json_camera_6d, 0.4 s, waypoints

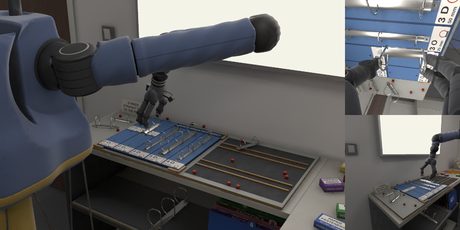R -92 13 1794, -19 79 58, -57 40 -72, 79, tips 0 -51 177, 15 50 178, -15 51 178. Base. Camera 1599, -1 -93 -36
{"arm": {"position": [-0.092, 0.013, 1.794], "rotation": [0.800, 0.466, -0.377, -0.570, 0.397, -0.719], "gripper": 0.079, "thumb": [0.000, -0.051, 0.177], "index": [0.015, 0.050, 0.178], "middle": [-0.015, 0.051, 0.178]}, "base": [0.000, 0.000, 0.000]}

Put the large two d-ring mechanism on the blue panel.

{"arm": {"position": [-0.142, 0.017, 1.839], "rotation": [0.795, 0.473, -0.379, -0.578, 0.403, -0.710], "gripper": 0.064, "thumb": [0.000, -0.045, 0.176], "index": [0.015, 0.044, 0.177], "middle": [-0.015, 0.046, 0.178]}, "base": [0.000, 0.000, 0.000]}
